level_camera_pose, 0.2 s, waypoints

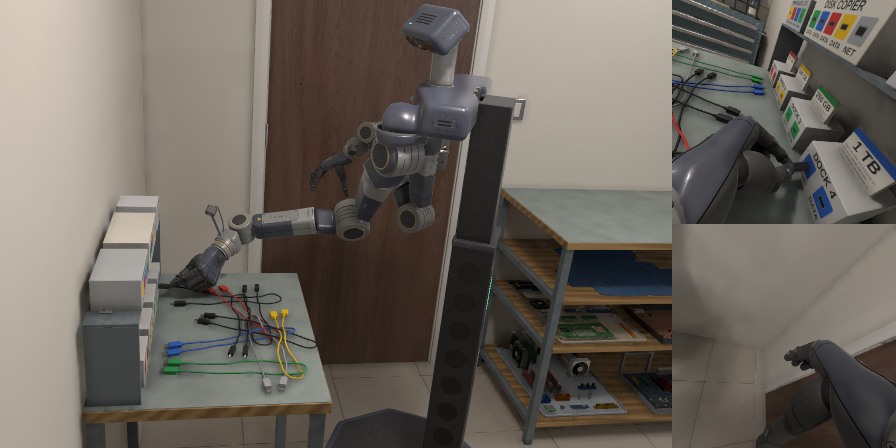R 33 701 2130, 0 100 0, -95 0 30, 96, tips 15 -12 123, 21 106 124, 4 106 125, -13 107 122, -28 104 102. L -352 794 1569, -82 54 -21, -25 0 97, 0, tips 15 -44 123, 17 -52 125, 6 -45 65, -10 -42 57, -22 -41 52. Base. Camera 834, 3 36 93, 100 -8 0
R508675782500600500405500530096t500500500i500500500m500500500r500500500l500500500 L412698642418554479475500597000t500500500i500500500m500500500r500500500l500500500 B500500500

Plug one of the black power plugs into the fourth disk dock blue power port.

L417695643419555480476499597009t500515501i499488500m500501507r500502507l501502507
